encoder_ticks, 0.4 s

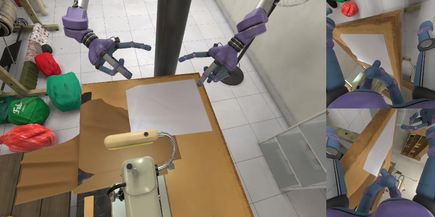R joints -35 26 120 104 -63 -34, 355 -125 829, 37 83 -41, 61 11 78, 133, tips 0 -140 162, 140 0 161, 0 12 179, 26 0 114. L joints -51 29 138 52 -56 -6, 302 188 809, 47 -44 -77, -66 41 -63, 126, tips 0 132 168, 140 0 160, 0 -13 179, 26 0 113. Camera 781 56 1374, -49 -1 -87, -18 98 8
1648,2342,3408,3229,1334,1663,133,0,-140,162,140,0,161,0,12,179,26,0,114,1471,2380,3623,2634,1409,1978,126,0,132,168,140,0,160,0,-13,179,26,0,113

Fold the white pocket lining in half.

1660,2259,3450,3067,1225,1617,133,0,-140,162,140,0,160,0,12,179,26,0,113,1421,2344,3617,2678,1470,1782,125,0,132,168,140,0,161,0,-13,179,26,0,113
